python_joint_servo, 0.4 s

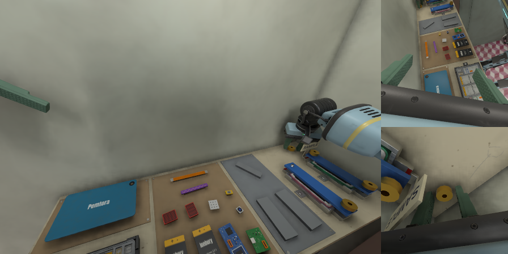R joints 116 51 -77 59 -106 84 -149, 659 -511 17, 23 -12 -97, 42 91 -2, 40. L joints 106 60 -25 112 -51 90 -40, 404 227 298, 8 -81 -58, -95 12 -29, 110. Torso joints 351. Base. Camera 223 -9 394, 87 -9 -49, -10 -100 0
right.servo_j([2.033, 0.895, -1.346, 1.029, -1.847, 1.470, -2.594])
right.gripper.move(0.040)
left.servo_j([1.845, 1.042, -0.439, 1.950, -0.891, 1.571, -0.696])
left.gripper.move(0.110)
torso.move(0.351)
base.move(0.000, 0.000, 0.000)

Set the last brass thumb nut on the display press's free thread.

right.servo_j([2.038, 0.895, -1.345, 1.029, -1.847, 1.476, -2.594])
right.gripper.move(0.020)
